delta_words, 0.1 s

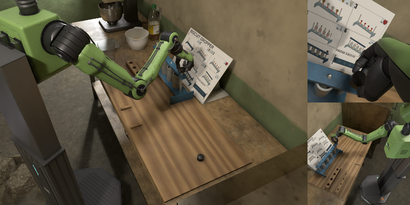R 154 748 1109, -9 99 6, 97 7 23, 20, tips 2 30 122, 25 64 125, 6 67 125, -10 42 57. Base. Camera 969, 0 66 75, 100 0 0

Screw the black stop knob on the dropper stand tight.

R right 1 up 1 near 3 tipaway 8 cw 16 tipleft 3 close 16t524523492i497491497m500486495r500501499 B500500500
